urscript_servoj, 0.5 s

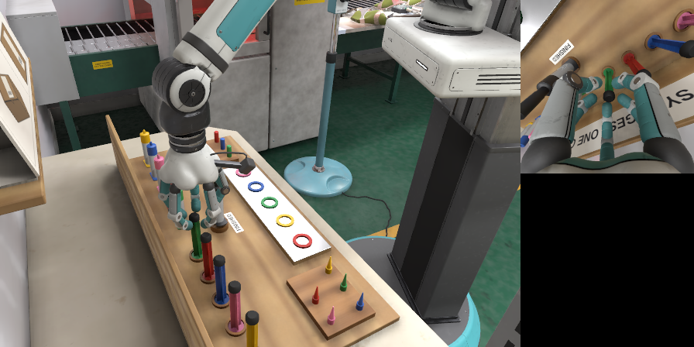R joints -29 60 73 0 47 6, 626 320 118, 0 0 -100, 92 39 0, 36, tips 0 -26 147, 24 -8 146, 15 21 146, -15 21 146, -24 -8 146. Torso joints 789. Base. Camera 554 879 588, -7 -82 -56, -100 8 1
servoj([-0.5119, 1.0478, 1.2721, 0.0043, 0.8225, 0.1123])
rq_move(197)
set_thumb([0.000, -0.026, 0.147])
set_index([0.024, -0.008, 0.146])
set_middle([0.015, 0.021, 0.146])
set_ring([-0.015, 0.021, 0.146])
set_little([-0.024, -0.008, 0.146])
set_torso([0.789])
set_base([0.000, 0.000, 0.0000])

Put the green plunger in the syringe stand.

servoj([-0.5117, 1.0703, 1.2629, 0.0043, 0.8059, 0.1119])
rq_move(203)
set_thumb([0.000, -0.022, 0.147])
set_index([0.021, -0.007, 0.146])
set_middle([0.013, 0.019, 0.146])
set_ring([-0.013, 0.019, 0.146])
set_little([-0.021, -0.007, 0.146])
set_base([0.000, 0.000, 0.0001])
